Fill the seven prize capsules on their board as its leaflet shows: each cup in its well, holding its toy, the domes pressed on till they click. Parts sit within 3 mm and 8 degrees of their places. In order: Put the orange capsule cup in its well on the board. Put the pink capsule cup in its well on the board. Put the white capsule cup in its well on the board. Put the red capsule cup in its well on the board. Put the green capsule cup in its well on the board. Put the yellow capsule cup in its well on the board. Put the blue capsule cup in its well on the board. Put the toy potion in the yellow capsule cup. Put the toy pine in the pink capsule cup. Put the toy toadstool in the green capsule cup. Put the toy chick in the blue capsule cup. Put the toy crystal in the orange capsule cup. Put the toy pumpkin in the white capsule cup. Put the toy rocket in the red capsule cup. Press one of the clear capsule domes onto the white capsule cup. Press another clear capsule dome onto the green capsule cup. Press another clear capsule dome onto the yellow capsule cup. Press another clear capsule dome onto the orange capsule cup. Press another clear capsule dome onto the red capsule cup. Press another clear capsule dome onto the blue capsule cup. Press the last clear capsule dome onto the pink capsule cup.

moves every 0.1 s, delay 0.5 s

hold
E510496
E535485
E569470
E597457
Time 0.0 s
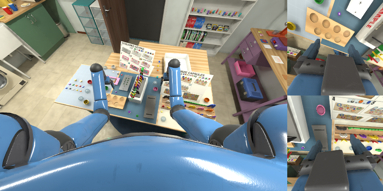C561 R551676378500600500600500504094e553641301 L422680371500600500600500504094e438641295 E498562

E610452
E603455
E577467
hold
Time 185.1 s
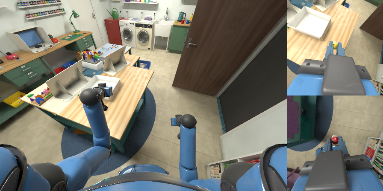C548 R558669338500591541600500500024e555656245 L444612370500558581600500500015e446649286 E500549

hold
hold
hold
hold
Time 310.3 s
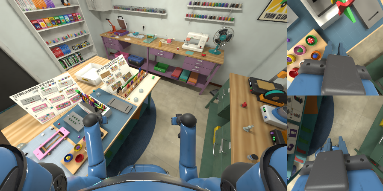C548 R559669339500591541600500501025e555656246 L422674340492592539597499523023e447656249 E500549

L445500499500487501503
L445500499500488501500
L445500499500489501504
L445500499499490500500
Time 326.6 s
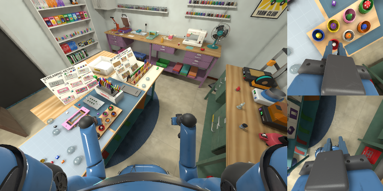C548 R559669339500591541600500501025e555656246 L412679339486592537593500536021e448656248 E500549

L450499496497492499500
L450499496497493499509
L451499496497494499500
L451498496497494499508
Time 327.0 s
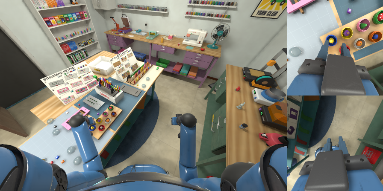C548 R559669339500591541600500501025e555656246 L396679337483593532589501546042e444656254 E500549

L451498496497495499500
L451499496497496499506
L451499496498496499500
L451498496498496499500
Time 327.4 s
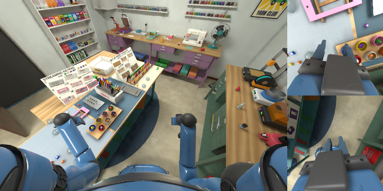C548 R559669339500591541600500501025e555656246 L374679335482595526583501555059e435654264 E500549

L451499496498497498500
L452501496498497498500
L454506496498498499500
L459511497498499499500
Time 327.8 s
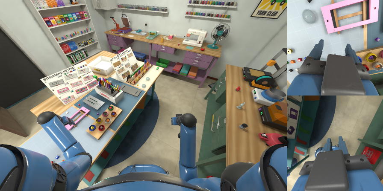C548 R559669339500591541600500501025e555656246 L352679333483596520579501561073e421650272 E500549

L472514498499500499500
L486514499
L496509500500500500500
hold
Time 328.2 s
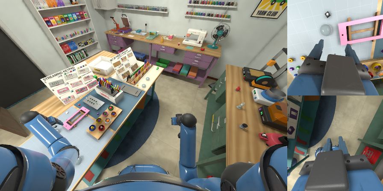C548 R559669339500591541600500501025e555656246 L331679332485598517576500565073e406641278 E500549

hold
hold
L497509502500501500495
L494518503500501500493
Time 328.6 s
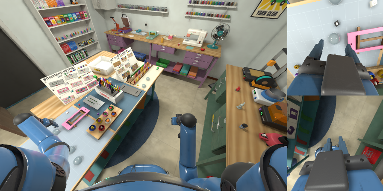C548 R559669339500591541600500501025e555656246 L320685331487598515576500565073e396634280 E500549

L495521503
L497519502
L499517501
L500517500
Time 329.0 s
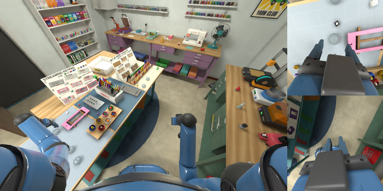C548 R559669339500591541600500501025e555656246 L320686331487598515576500565073e396634280 E500549

L500516500
L500514500
L500508500
hold
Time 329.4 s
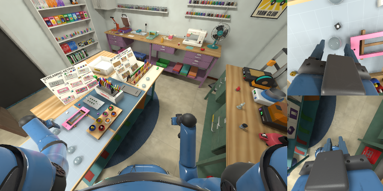C548 R559669339500591541600500501025e555656246 L318695332487598515577500564066e394631282 E500549

hold
L501500499500500500478
hold
L500500500
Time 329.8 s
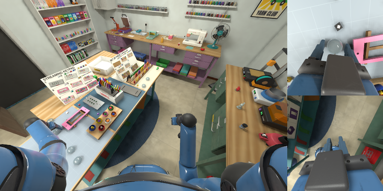C548 R559669339500591541600500501025e555656246 L318702332487598515577500564066e393630282 E500549

hold
hold
hold
L500498500
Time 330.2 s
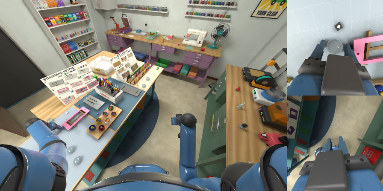C548 R559669339500591541600500501025e555656246 L318702332487598515577500564066e393630282 E500549

L500492500
L500485500
L500476500
L501469499
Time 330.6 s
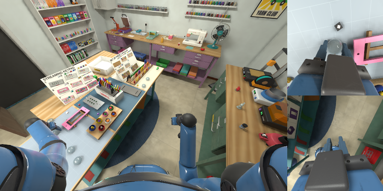C548 R559669339500591541600500501025e555656246 L318702332487598515577500564048e393630282 E500549

L501466499
L500467500
L499473501
L500482500
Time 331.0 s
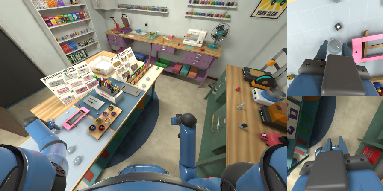C548 R559669339500591541600500501025e555656246 L318697332487598515577500564047e393631282 E500549

L500491500
hold
hold
hold
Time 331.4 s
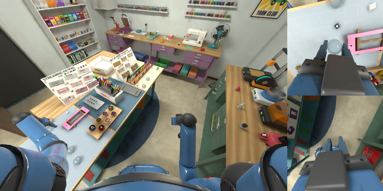C548 R559669339500591541600500501025e555656246 L318683332487598515577500564047e394632282 E500549

L513500502
L528500505500501500500
L540500508500503500500
L547500510500504500500
L552501511500504500500
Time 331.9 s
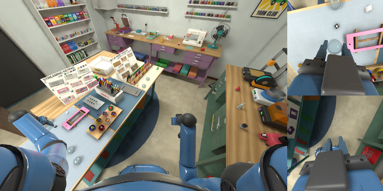C548 R559669339500591541600500501025e555656246 L318679332487598515577500564047e393631282 E500549

L553501511499504499500
L553501511499505499500
L553501511500506499500
L553501511500506499500
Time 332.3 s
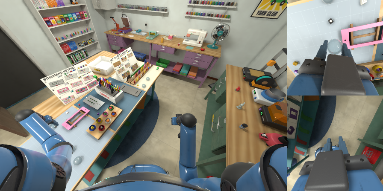C548 R559669339500591541600500501025e555656246 L329679334487598516578500563047e401637281 E500549

L554501511500506500500
L554501512500507500500
L553500512500508499500
L553500511500508499500
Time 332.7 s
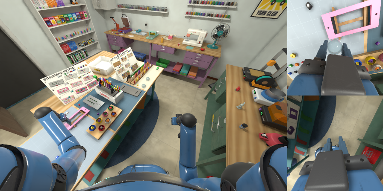C548 R559669339500591541600500501025e555656246 L351680339488598516582501557047e415645278 E500549

L553501511500508499500
L554501511500509499500
L553501511500510500500
L550501511500509500500
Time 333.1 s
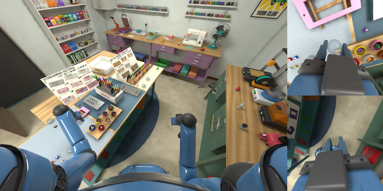C548 R559669339500591541600500501025e555656246 L375680344489598517587501549047e427650275 E500549

L546500510501509499500
L538500508501507499500
L529500506500505499500
L516500503500503499500
